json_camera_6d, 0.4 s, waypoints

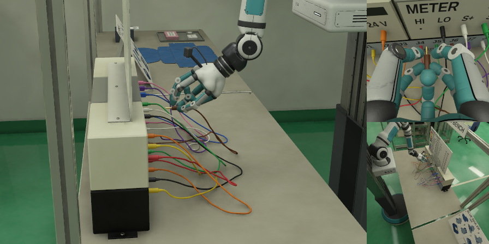R -12 -48 1556, -75 63 20, 51 35 78, 22, tips 0 -25 147, 23 -8 146, 5 10 144, 13 -17 93, -14 -1 144. Base. Camera 716, 0 -94 -35
{"arm": {"position": [-0.012, -0.048, 1.556], "rotation": [-0.421, -0.693, 0.585, 0.509, 0.353, 0.785], "gripper": 0.022, "thumb": [0.000, -0.025, 0.147], "index": [0.023, -0.008, 0.146], "middle": [0.005, 0.010, 0.144], "ring": [0.013, -0.017, 0.093], "little": [-0.014, -0.001, 0.144]}, "base": [0.000, 0.000, 0.000]}

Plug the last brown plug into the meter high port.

{"arm": {"position": [-0.055, -0.014, 1.556], "rotation": [-0.493, -0.675, 0.548, 0.457, 0.335, 0.824], "gripper": 0.008, "thumb": [0.000, -0.025, 0.147], "index": [0.023, -0.008, 0.146], "middle": [-0.005, 0.002, 0.137], "ring": [0.013, -0.017, 0.094], "little": [-0.003, 0.004, 0.138]}, "base": [0.000, 0.000, 0.000]}
